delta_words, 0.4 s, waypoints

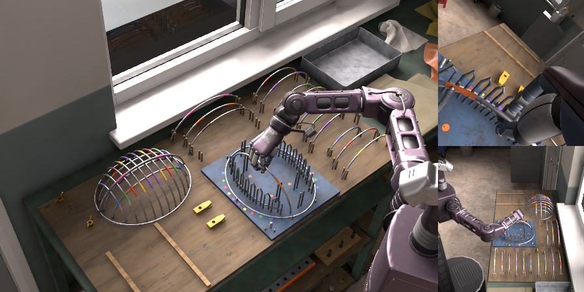R 156 1165 1009, -9 99 -12, -74 -15 -66, 0, tips 12 31 105, 17 42 105, 4 43 104, -10 40 102, -24 42 92. Base. Camera 1269, 2 73 68, 100 -3 0

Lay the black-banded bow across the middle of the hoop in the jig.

R right 0 tipaway 0 open 14t500495500i500511500m500508501r500513500l501512500 B500500500
